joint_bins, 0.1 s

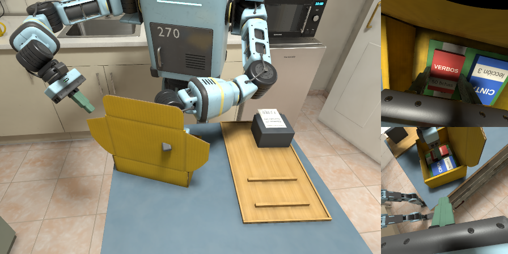R joints 90 50 -85 90 117 -63 -52, 505 -184 161, 0 65 -76, 99 -10 -9, 0. L joints 75 17 -73 74 64 -91 53, 520 95 32, 0 0 -100, 0 -100 0, 57. Torso joints 503. Base. Camera 1023 279 612, -74 -18 -64, -26 97 3

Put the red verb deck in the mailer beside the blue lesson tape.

126 126 131 123 132 128 121 0 128 128 128 129 128 127 129 157 128 128 128 128
